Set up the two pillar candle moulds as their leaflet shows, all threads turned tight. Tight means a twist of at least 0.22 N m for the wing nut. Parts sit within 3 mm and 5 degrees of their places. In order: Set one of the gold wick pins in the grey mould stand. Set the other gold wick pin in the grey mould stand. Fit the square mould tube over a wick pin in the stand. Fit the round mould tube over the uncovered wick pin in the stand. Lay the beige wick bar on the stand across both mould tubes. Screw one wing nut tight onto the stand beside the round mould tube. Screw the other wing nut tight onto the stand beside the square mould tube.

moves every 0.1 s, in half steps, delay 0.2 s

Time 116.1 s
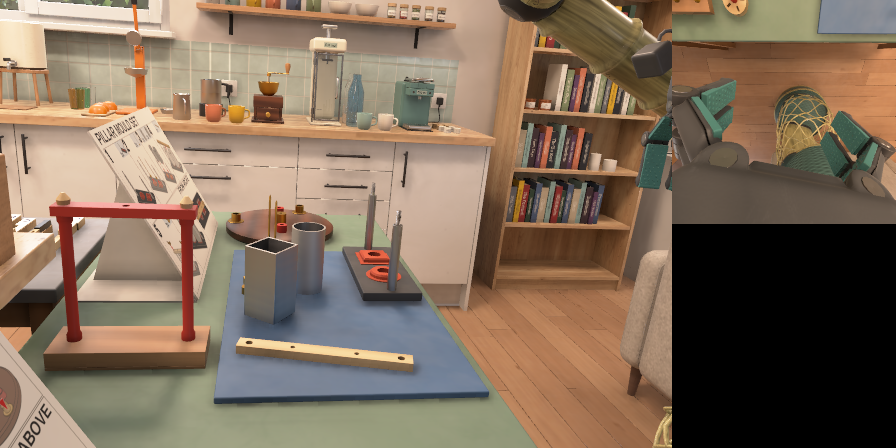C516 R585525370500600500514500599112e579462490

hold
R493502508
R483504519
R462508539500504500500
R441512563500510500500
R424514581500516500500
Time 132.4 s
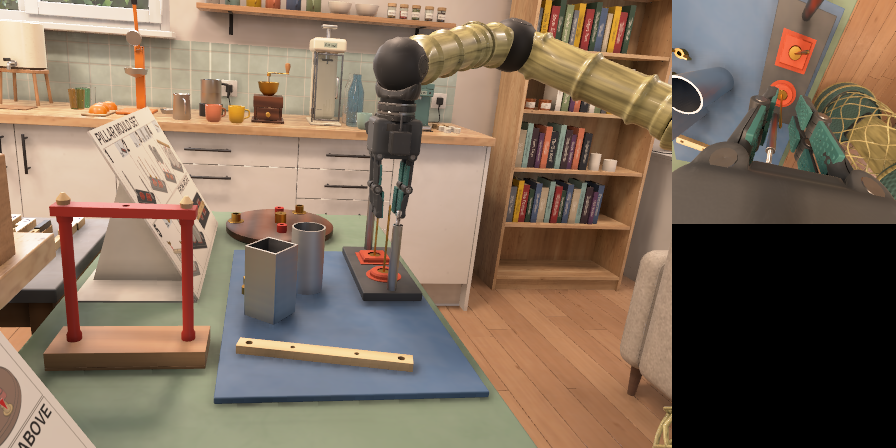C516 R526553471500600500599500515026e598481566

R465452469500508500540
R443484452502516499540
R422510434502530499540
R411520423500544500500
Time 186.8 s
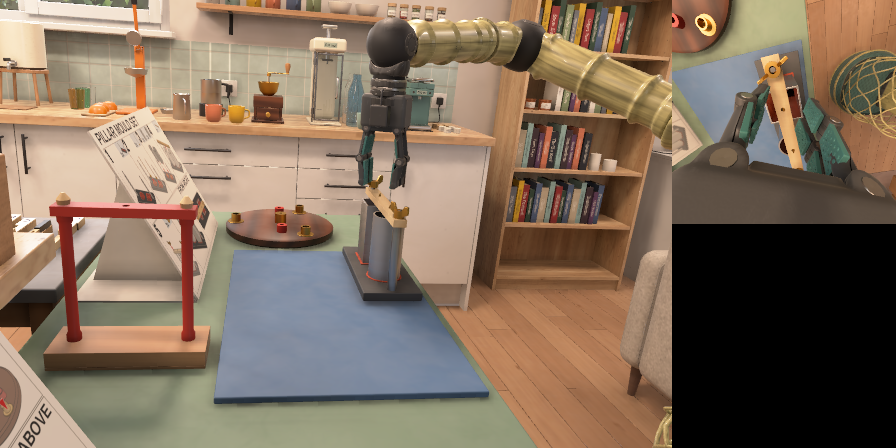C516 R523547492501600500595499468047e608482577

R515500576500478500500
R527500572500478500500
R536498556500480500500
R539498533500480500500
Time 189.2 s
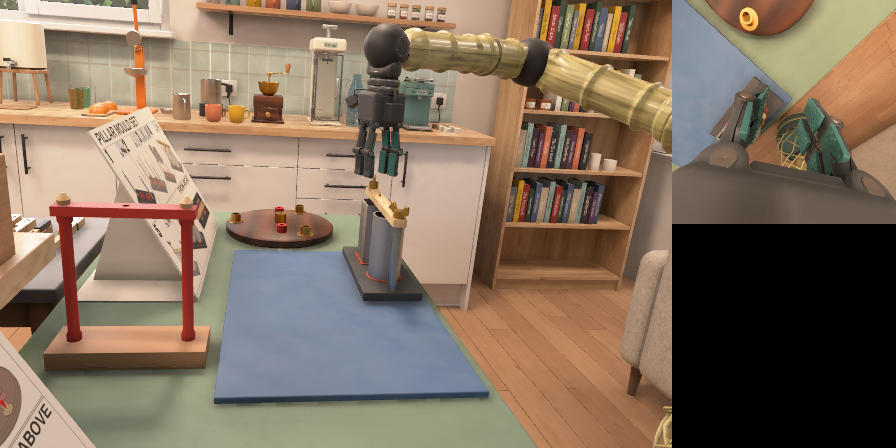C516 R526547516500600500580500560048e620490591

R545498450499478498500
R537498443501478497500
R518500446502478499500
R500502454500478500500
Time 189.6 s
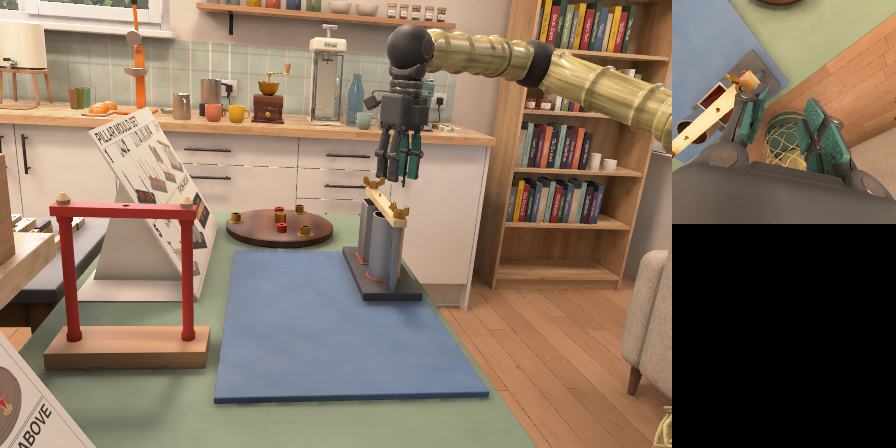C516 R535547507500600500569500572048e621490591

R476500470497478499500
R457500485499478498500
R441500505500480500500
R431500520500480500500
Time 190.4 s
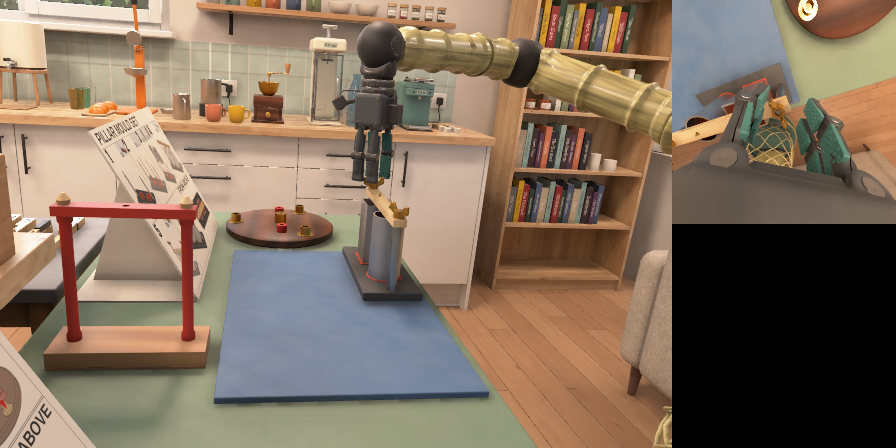C516 R517547507501600499543500590048e610491583

R502500540501478502500
R526500531501478502500e530512529
R548498517501478502500e537512534
R561498503500478500500
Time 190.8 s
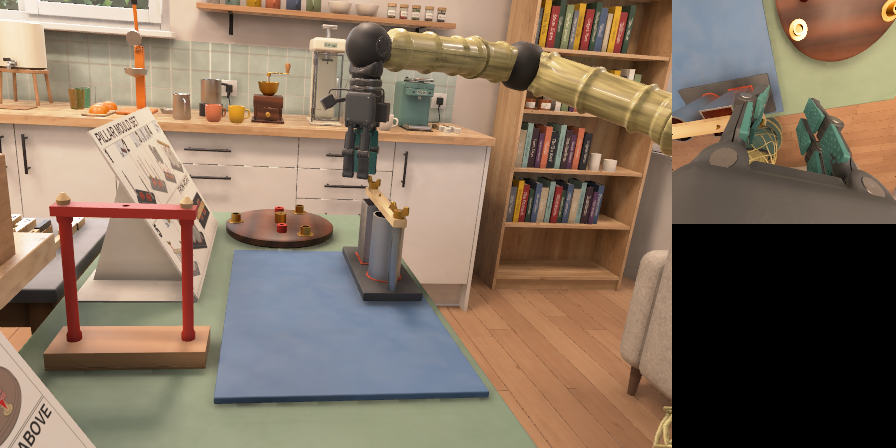C516 R517548515501600500528500596048e614493587

R565498489500478500500
R561500478500478500500
R544500468501480497500
R524500461501480497500
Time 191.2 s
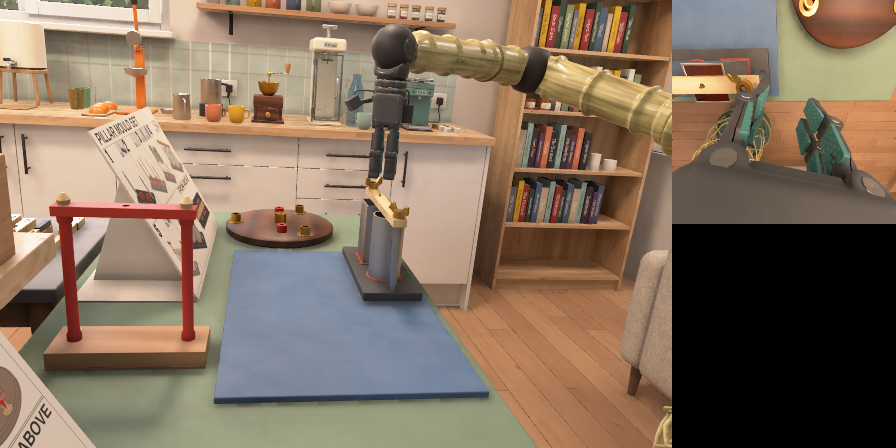C516 R530547514499600500512500599048e621494593

R499500457499478498500
R476500461499478498500
R450500473500478500500
R436500481500478500500
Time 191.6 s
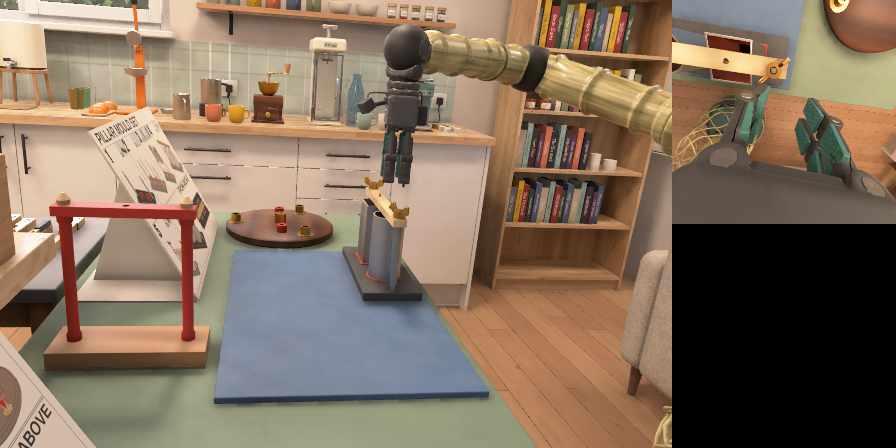C516 R530548506501600500496500600047e617493589

R456500483498478501500
R483500482498480501500
R501498490501488502500
R503498496
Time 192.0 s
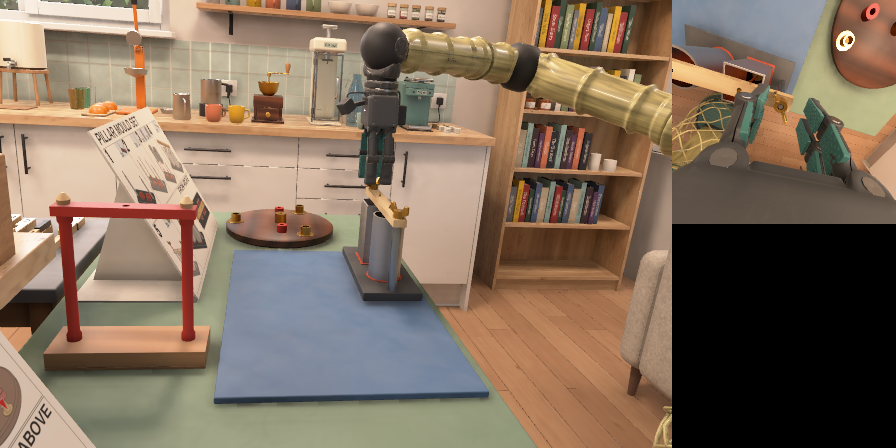C516 R521548502501600500480501598048e610493584

hold
hold
R502500499500500500461
hold
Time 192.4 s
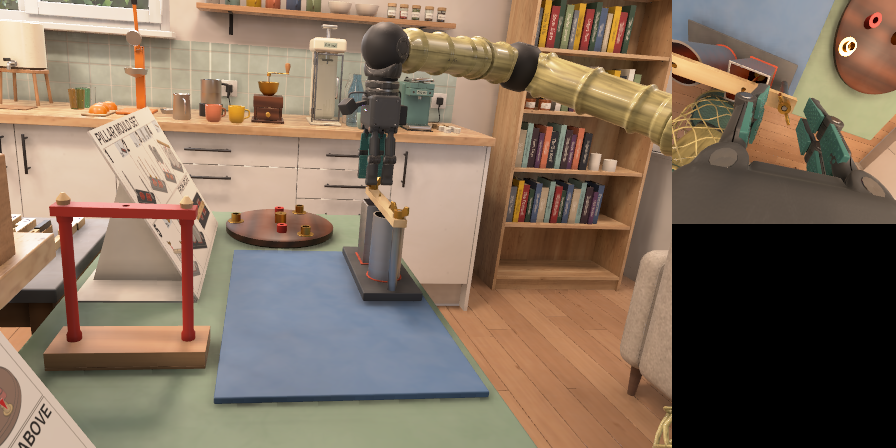C516 R522548502501600500479500598048e610493584

hold
hold
R499498498
hold
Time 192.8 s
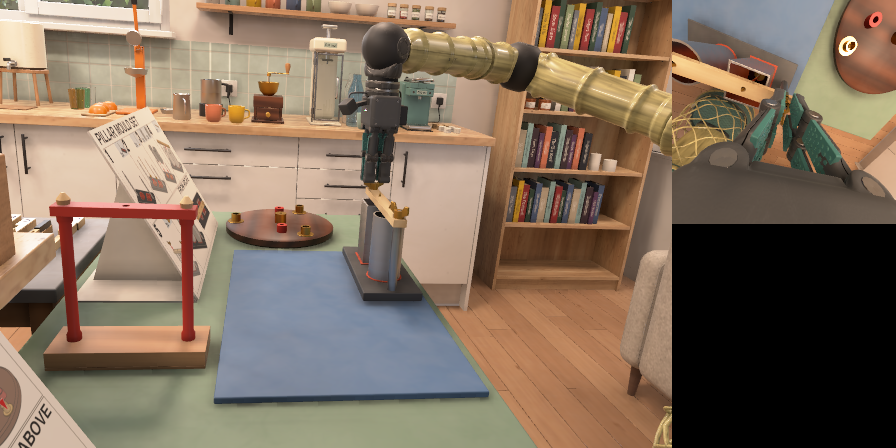C516 R522548502501600500479500598008e610493584

R499498498500506500500e498508501
R501500497500536500500
R502500499500568500500
R502500499500582500500
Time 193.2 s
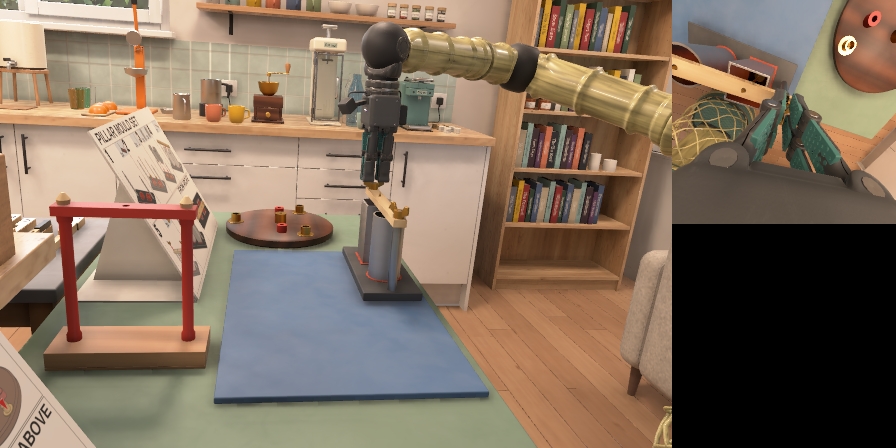C516 R522548502501600500489500599008e610494584

R501500497500586500500
R501500497500586500500
R499500498500586500500
R499500498500586500500e502494499
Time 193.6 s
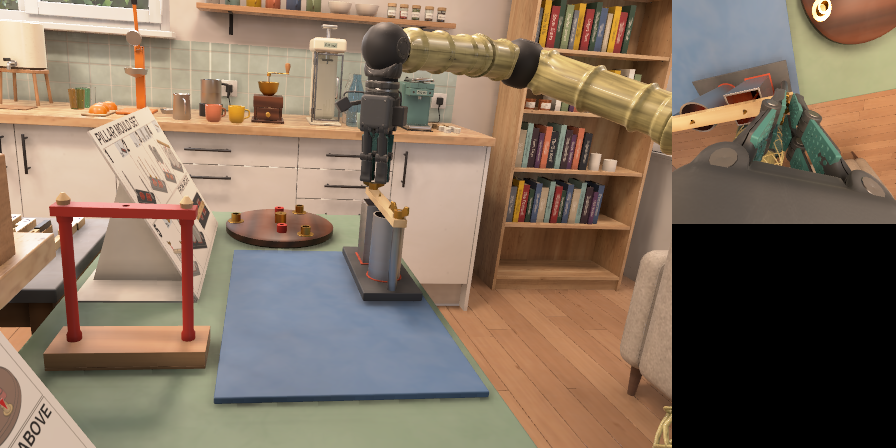C516 R522548502501600500550500587008e611490583

R500498500500584500500
R500498500500578500500
R502498499500570500500
R502498499500556500500
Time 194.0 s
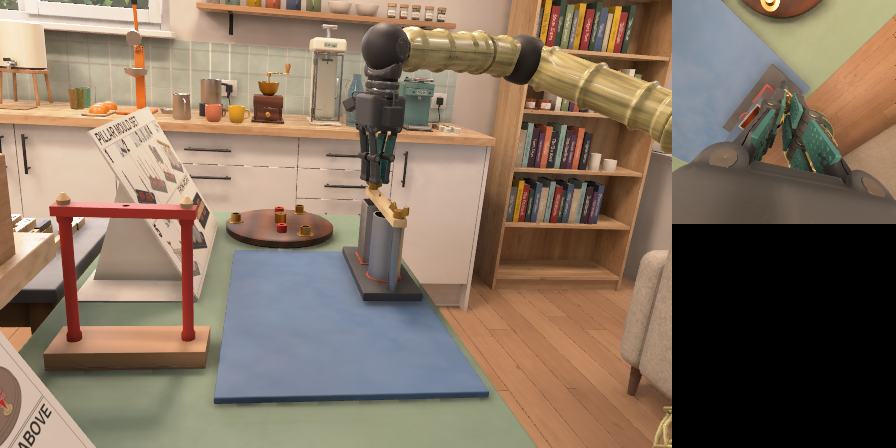C516 R522548502500600500591500542009e611488583

R502500499500542500497
R502500499500524500505
hold
R502498499500504500508
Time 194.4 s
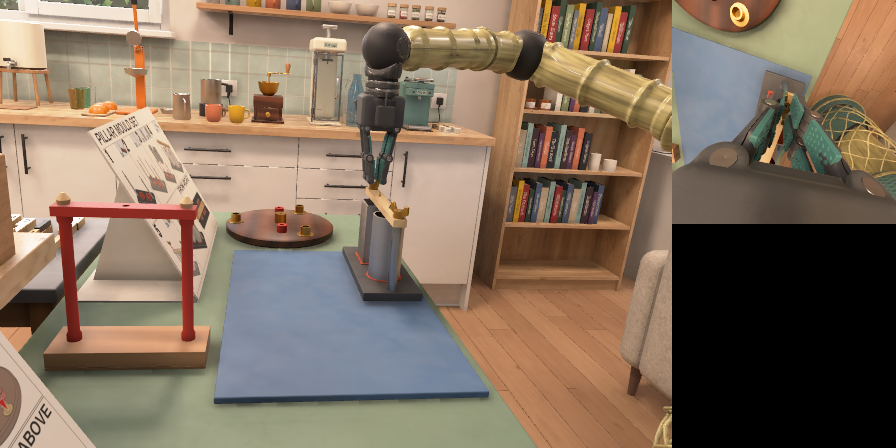C516 R522548502500600499599500514010e612486582

hold
hold
hold
R502500499500500500526
hold
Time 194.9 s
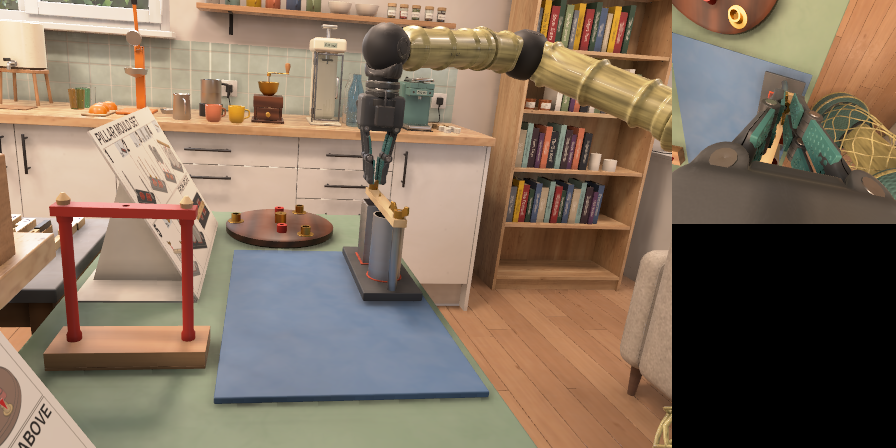C516 R522548502500600499599500512010e612486582

R500500500
hold
hold
hold
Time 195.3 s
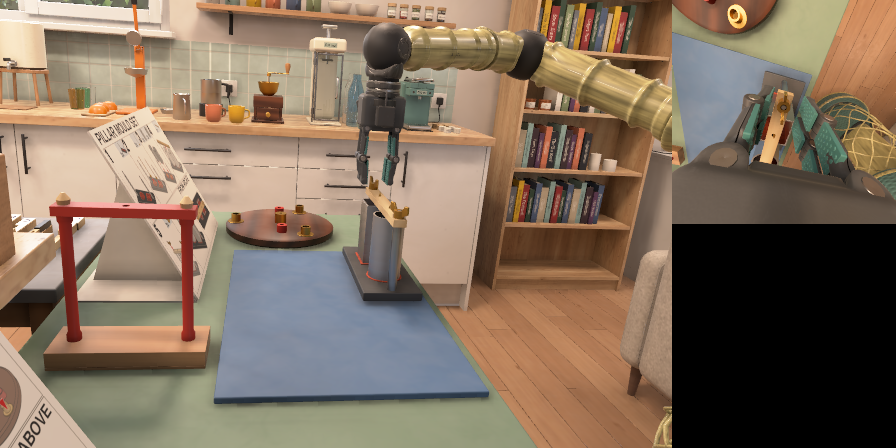C516 R522548502500600499599500512036e612486583

R500486500502500499540
R502470499502500499540
R503444498500500500540
R508422498500500500540
R519408496500500500538e515468498
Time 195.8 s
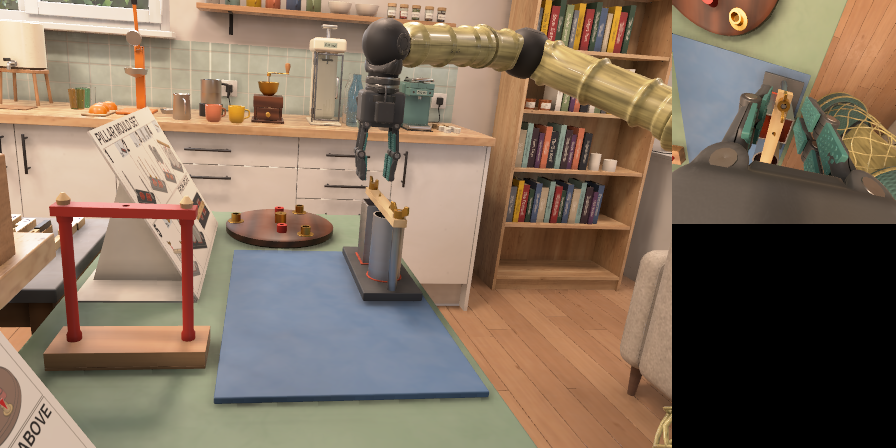C516 R522544502500600500599500512062e612483582

R530410492
R536426494
R536442494
R527462494
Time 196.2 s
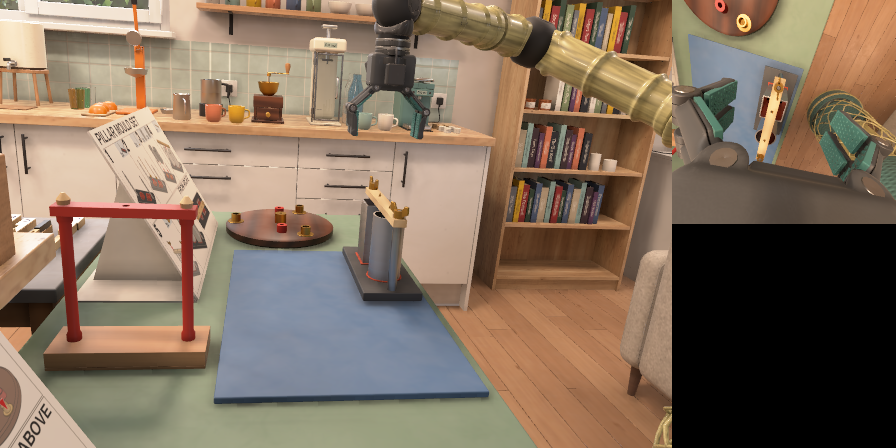C516 R527525501500600500599500512112e617476582

R516478496
R508490498
hold
hold
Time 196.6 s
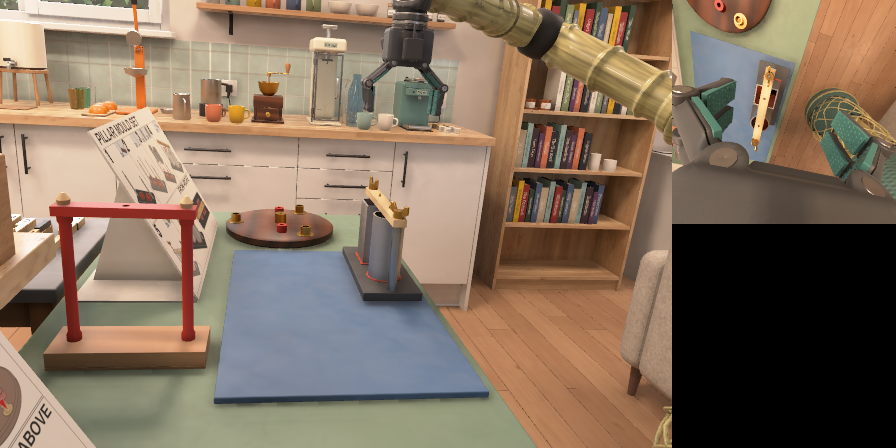C516 R532518500500600500599500512112e619474583

hold
hold
hold
hold
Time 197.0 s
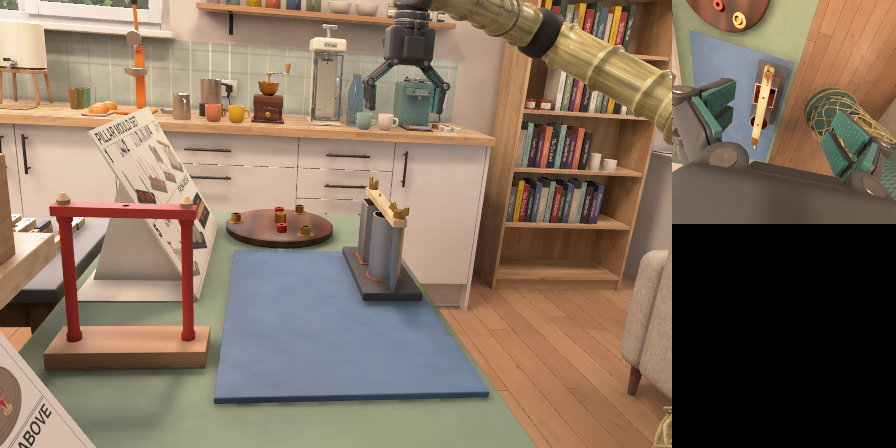C516 R532518500500600500599500512112e619474583

hold
hold
hold
hold
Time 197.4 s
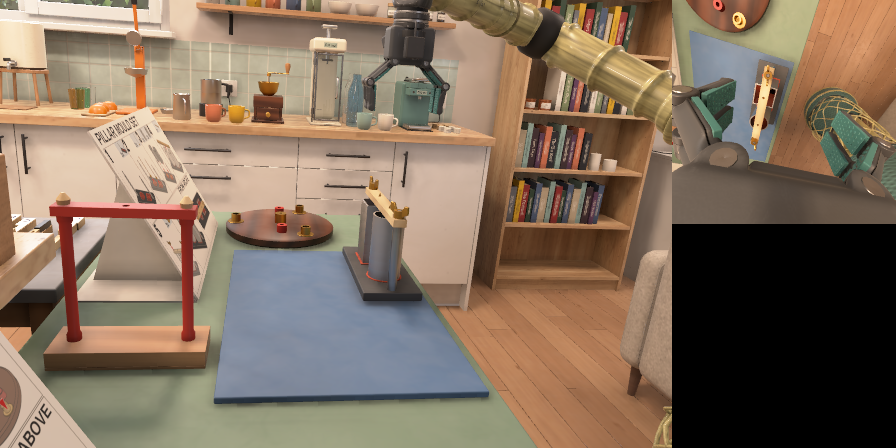C516 R532518500500600500599500512112e619474583

done
